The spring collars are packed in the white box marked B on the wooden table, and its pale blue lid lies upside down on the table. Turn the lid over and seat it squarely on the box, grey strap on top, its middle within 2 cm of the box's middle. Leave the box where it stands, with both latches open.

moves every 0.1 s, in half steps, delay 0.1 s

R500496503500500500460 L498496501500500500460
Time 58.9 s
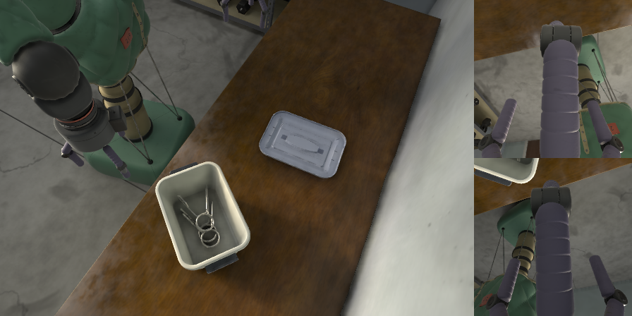C560 R434637327500600500476500403102e381525376 L505638439500600500476500403102e452535496

R501498504502498499460 L502502496500500500460
R503500507503496497460 L506512485499498498460
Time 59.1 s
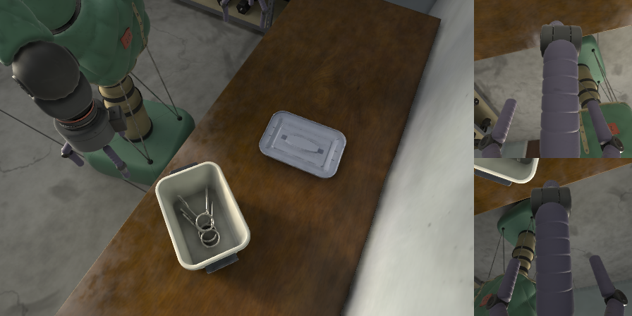C560 R434637327500600500476500403099e381525376 L505638439500600500476500403099e452535496

R509504511506492498460 L511528468497496497460
R514506517509486495464 L517542451495492494460
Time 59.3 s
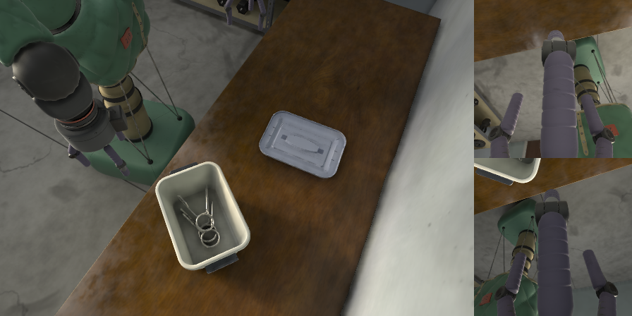C560 R435637327501600502478502403066e381526375 L506640437500600500477500403066e453537494

R520510522513482494500 L524556434494488492466
R526512526515478490500 L529570421493486488500
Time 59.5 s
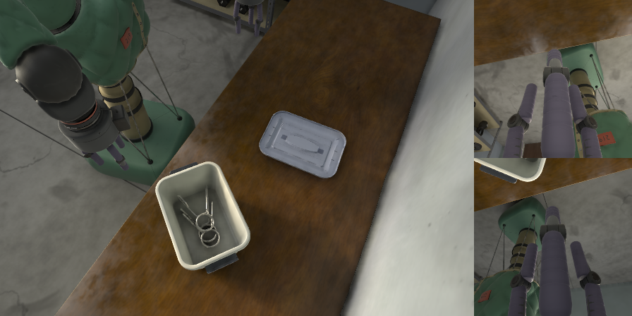C560 R437638329502600505483506402049e382526374 L508644432502600498480499402034e455541490

R528512526517478489500 L530580417492482486500
R530510527517476489500 L531586414489480483500
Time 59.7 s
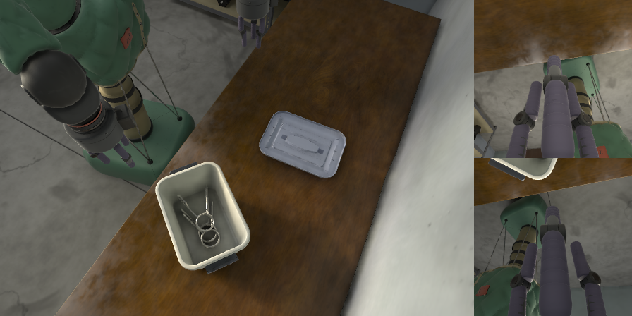C560 R439640331504599510489511401049e384528373 L510651425506600497485498401032e457547485

R530510527516476487500 L530590419488478482500
R533510528516476485500 L528596423488478482500
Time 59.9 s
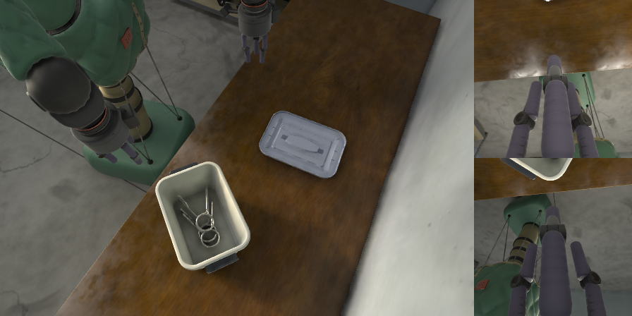C560 R441641332506599514495515401049e384528373 L512657419509599495489496401032e457550482

R534510526516476485500 L526600430486480483500
R533508525515478483500 L524604434487480484500
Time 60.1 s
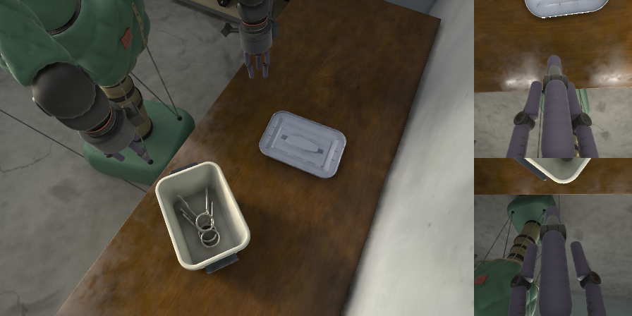C560 R444642335509598519503519402049e386530371 L515665413515599493495493400032e459557477

R534506524515478483500 L521608442487482484500
R534506524513478482500 L518614452490482485500
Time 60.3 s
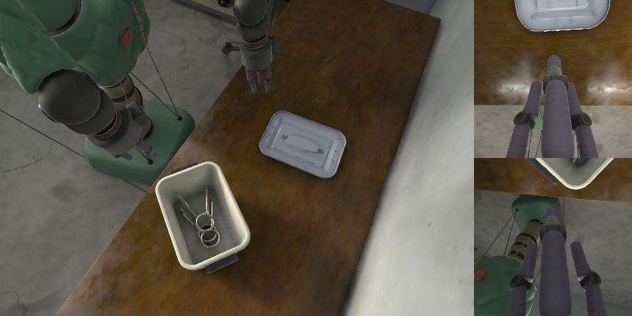C560 R447643337512596524510523403049e387531370 L517674407519598490501490400032e460565472

R533504522512480483500 L512612464493486488500
R531504519509482482500 L508602475494490492500
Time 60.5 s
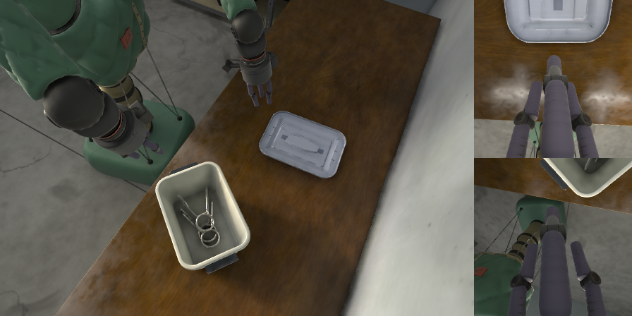C560 R450644338515595529518526405049e388533369 L519684403523597489505488401032e460573468

R524502517509486485500 L504582486
R517500512506490488500 L503560495
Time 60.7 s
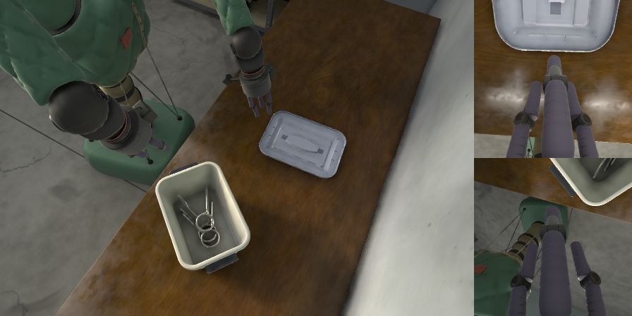C560 R453644340519593533525528407049e390535368 L520695400526596488508486401032e460585465

R509498508504494492500 L500538500
R504498505502496496500
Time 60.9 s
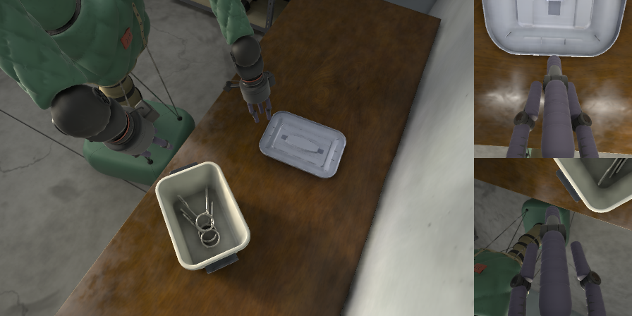C560 R454645340520592535527529408049e390535367 L520698400526596488508486401032e460588464

hold
hold
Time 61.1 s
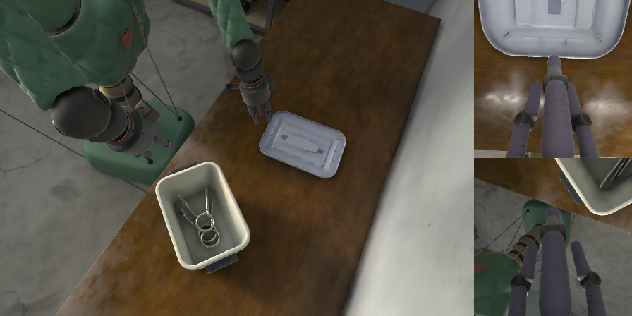C560 R455645341521591535529529409049e390536367 L520700400526596488508486401032e460590464

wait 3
R498494504 L498494504
R497492505 L498492504
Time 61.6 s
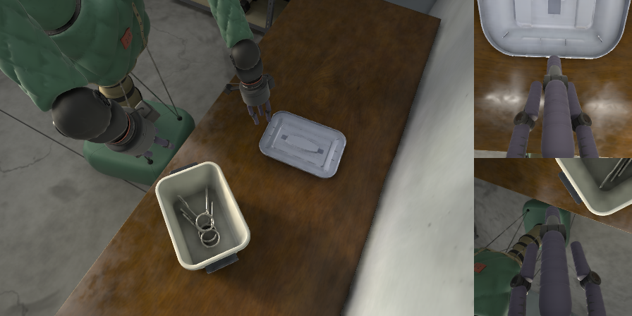C560 R455645341521591535529529409049e390536367 L520700400526596488508485401032e460590464

hold
hold
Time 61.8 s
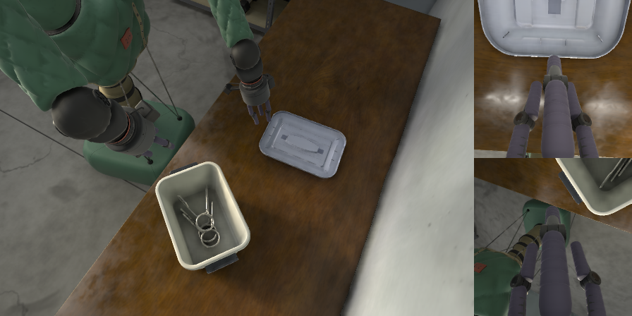C560 R455645341521591535529529409049e390536367 L520700400526596488508485401032e460589464

L497496503
hold
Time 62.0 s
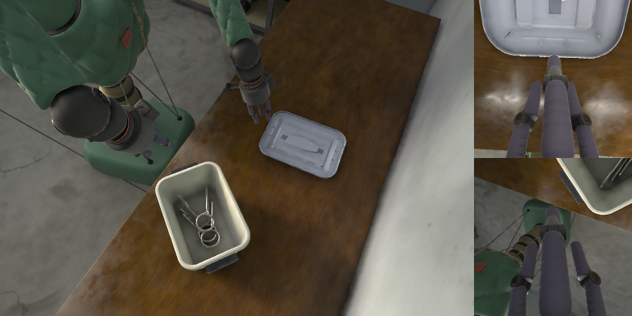C560 R454644341521591535529529409049e390535367 L520699400526596488508485401032e460589464

hold
R504498502500498497500 L503510500500500497500
R510502502503496495500 L506524498
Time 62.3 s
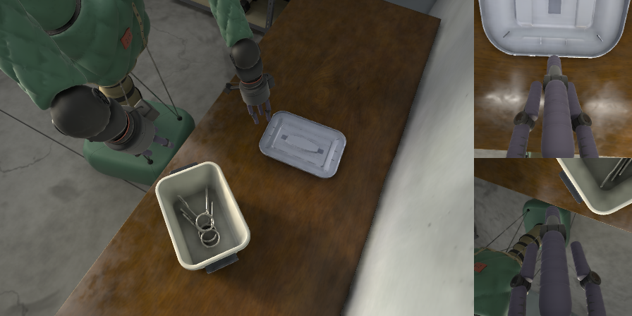C560 R454644341521591535529529409049e390535367 L520699400526596488508485401032e460589464

R518504506504492489500 L512544496
R526502510506488485500 L513552494
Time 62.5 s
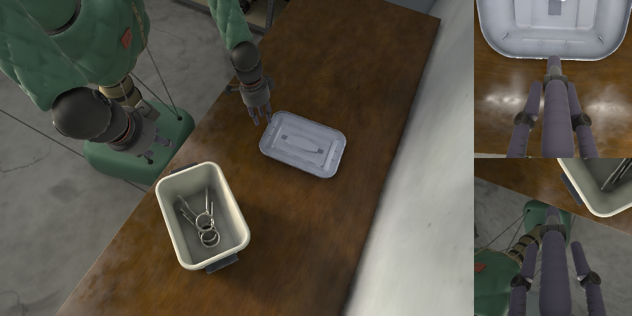C560 R455645341522591537530529409049e390536367 L520702400527596488508486401032e460591464

R531500513506484482500 L512548496
R535500515507482479500 L510538497
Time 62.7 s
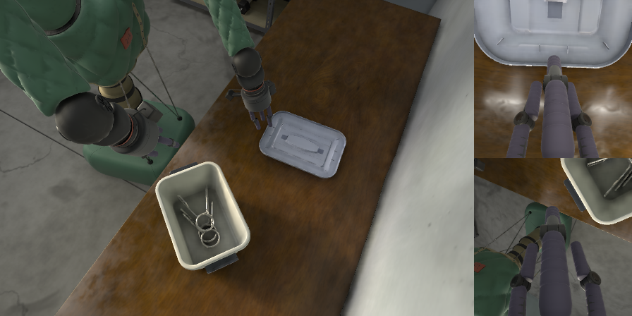C560 R459645342525588540537529412049e392538366 L522708399527596488508486401032e460600462

R538500516507482477500 L507524499
R538500513507482474500 L506516501499500498468
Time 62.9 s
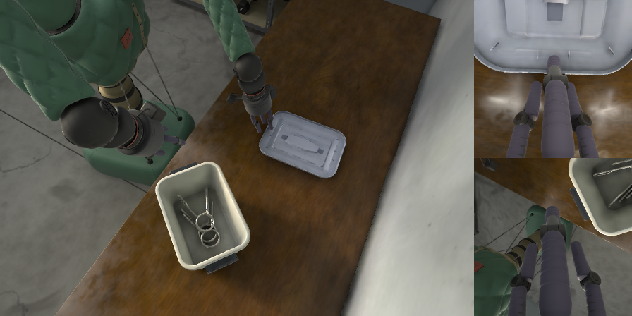C560 R462646343528586543543529414049e393540365 L523711399527596488508486401032e459603462

R540500511507482474500
R540498511504482473500
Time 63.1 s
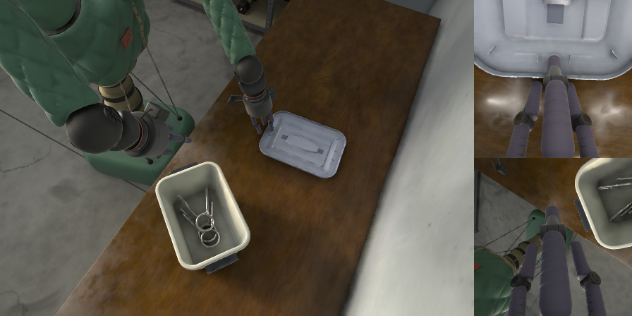C560 R464646344531583545548527417049e394541364 L523712398527595488508485401032e459604462

R540498511503484472500
R540498509503486472500
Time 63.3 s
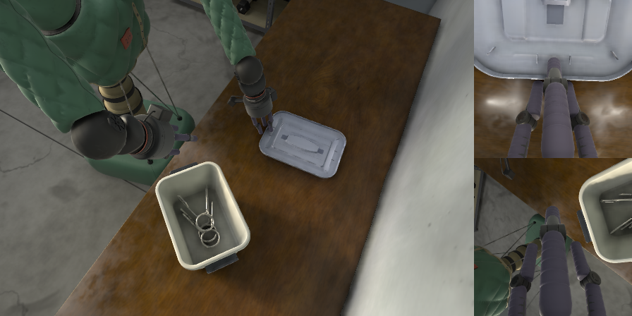C560 R468646344535580548555525420049e395543363 L524712398527595488508485401020e459605462

R539498507503486472500
R539496504502486470500 L497496503
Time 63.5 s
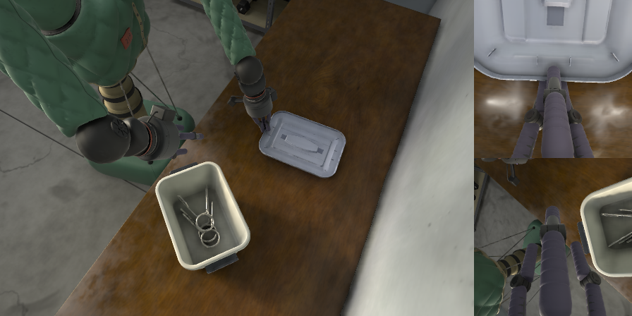C560 R471646345539577551560521422049e396545362 L523712399527595488508485401008e459605462

R539496504502486470500
R539496504499488470500 L498492501
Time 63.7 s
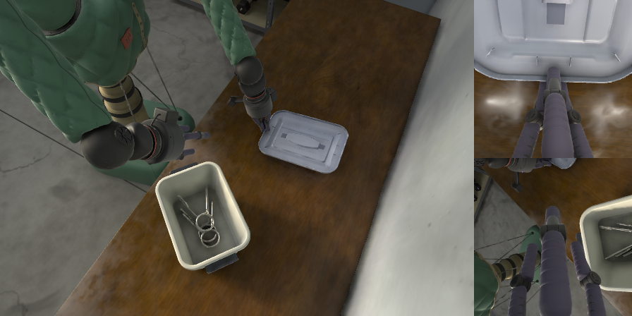C560 R475646345543573553565516425049e397547361 L523712399527596488508486401006e459605462

R540496501499488470500 L498484501
R540494501499490470500 L498472501
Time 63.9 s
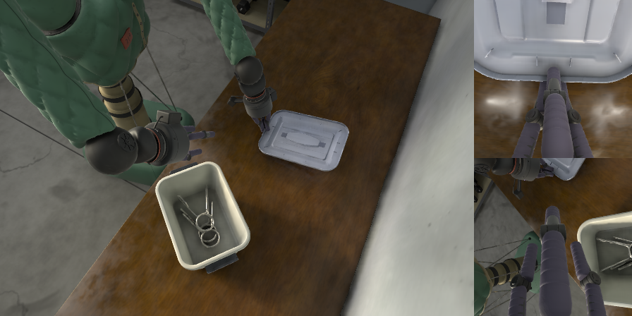C560 R478646345547569554568510428049e399549360 L523712398527596488508486401006e459605462

R540494499496490470500 L498452501
R539494497496492470500 L497436503500502500500
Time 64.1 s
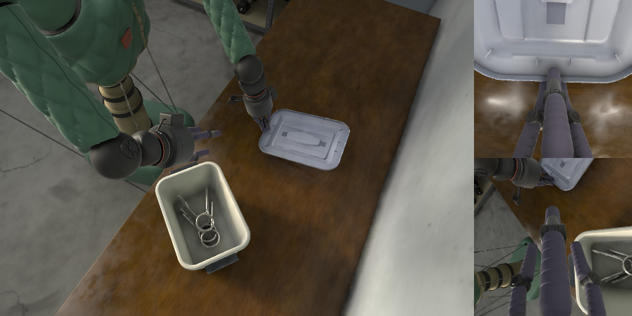C560 R482646345551565556571504430049e400551359 L523710398527595488508485401006e459604462

R539494497495492468500 L496414501501508502500
R537492496495492468500 L494398499501514502500
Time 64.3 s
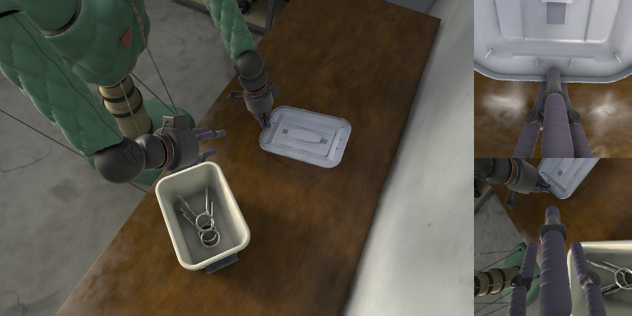C560 R486646344556560557574495432049e401555358 L523703398527596488507486401006e460596463

R536494494493492469500 L493386495503522503500
R537492491493494469500 L493380495502526506500
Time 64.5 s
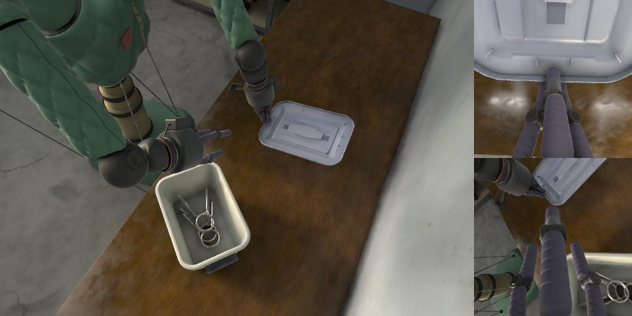C560 R489646344559557557574489434049e402556357 L523697398526596487503486401006e460592463

R537494491492496471500 L489378493503532507500
R537492488491496469500 L488380492503534507500
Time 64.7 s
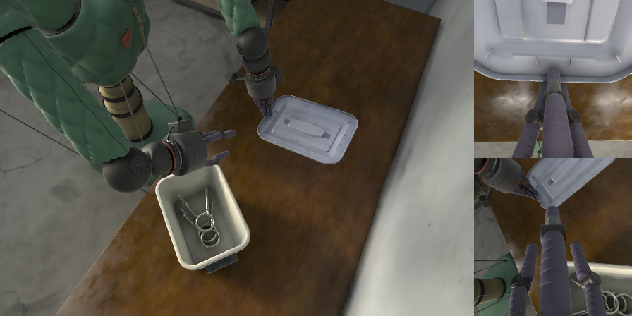C560 R492646343563553557574481436049e403558357 L522687398523596487495487401006e460585464

R534492488491496469500 L486380486503536507500
R534492488491496469500 L483384483503534507500
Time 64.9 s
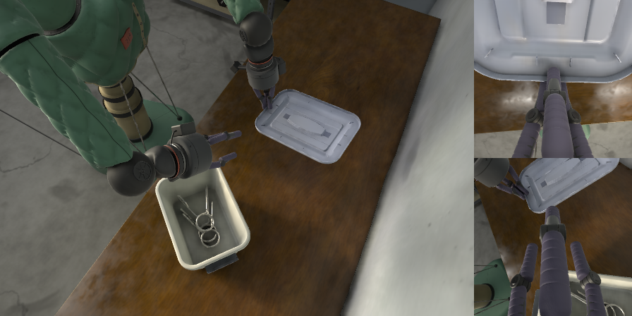C560 R495645342566549557573473437049e404561356 L522677397519597486485488402006e460578465

R533492487491498469500 L480384475503534507500
R533494487489500470500 L475388469502532506500
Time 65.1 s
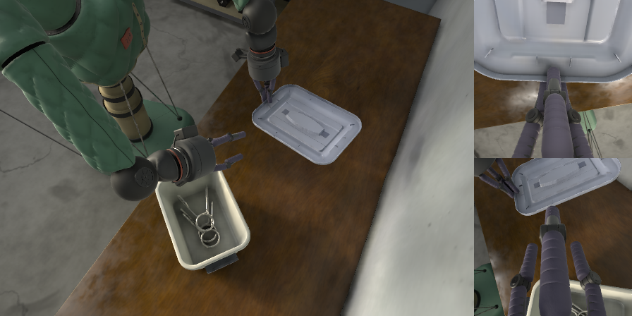C560 R498645341570544557571465439049e405564355 L520668395516598485476489404006e459573466

R529492485489500473500 L473398463502528506500
R524494488491500476500 L472416461501522504500
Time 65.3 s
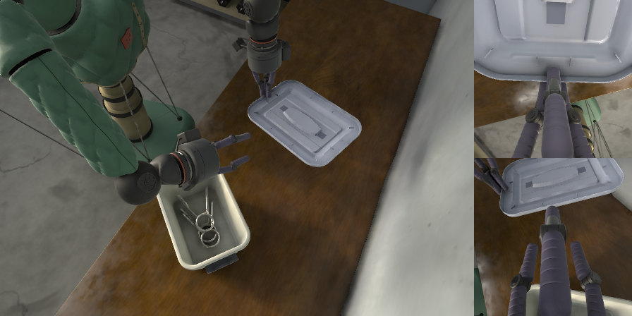C560 R501645339573540555568457441049e406566355 L518659392512598485467490406006e458569465

R518492491493500482500 L473440463501514504500
R513496494494500487500 L477462472501508502500
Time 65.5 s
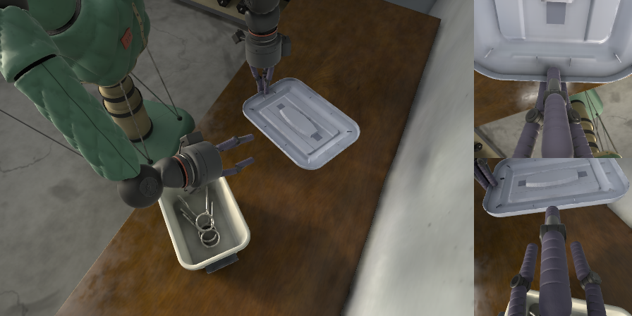C560 R504644338576535555565450442049e407569354 L516651388509598485461490409006e455568462

L485478484500504500500
L492488493
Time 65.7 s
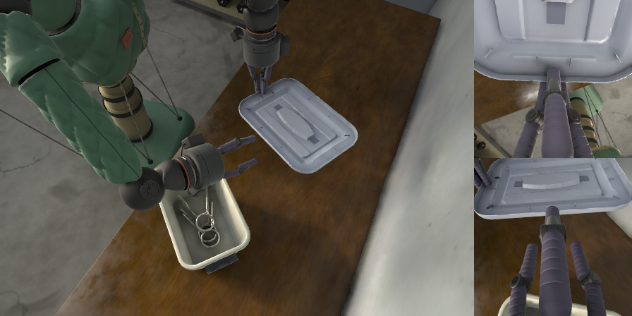C560 R504644337577534554563448443049e408570354 L514649386509599486460490409006e455568461

hold
hold
